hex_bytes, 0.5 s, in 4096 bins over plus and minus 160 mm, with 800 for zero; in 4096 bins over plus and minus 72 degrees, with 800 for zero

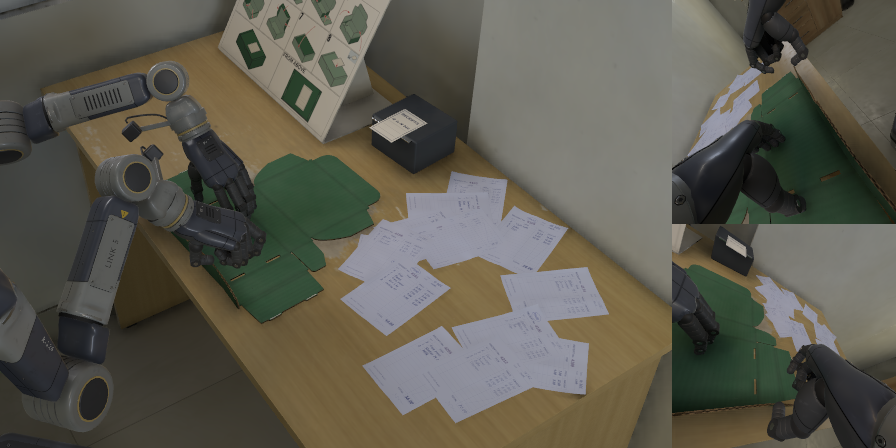R -165 998 1016, 9 100 1, 99 -9 13, 29, tips 17 17 107, 16 77 108, 6 44 75, -10 40 66, -22 39 60. L -208 1043 1194, 2 100 0, -69 1 72, 84, tips 15 3 124, 21 -97 125, 5 -96 125, -12 -97 122, -28 -97 106. Base. Camera 1060, 0 67 74, 100 0 0

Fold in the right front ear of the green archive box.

47E8118457E37BCB19B488008008008008008008008008008008008008008008008008008008008008002087FB80280D8008008007F47F180C800800800800800800800800800
